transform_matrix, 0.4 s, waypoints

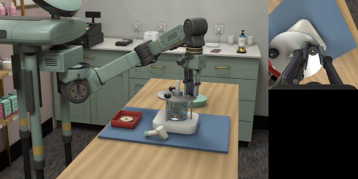R 741 -42 167, 0 1 -100, 80 -59 0, 23. Base. Camera 879 -1408 564, -25 93 -28, 96 26 0
matrix: 0.595 0.804 0.004 0.741 0.804 -0.595 0.006 -0.042 0.007 0.000 -1.000 0.167; gripper: 0.023
base: 0.000 0.000 0.000

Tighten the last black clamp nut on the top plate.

matrix: 1.000 0.017 0.008 0.741 0.017 -1.000 0.009 -0.041 0.008 -0.009 -1.000 0.166; gripper: 0.015
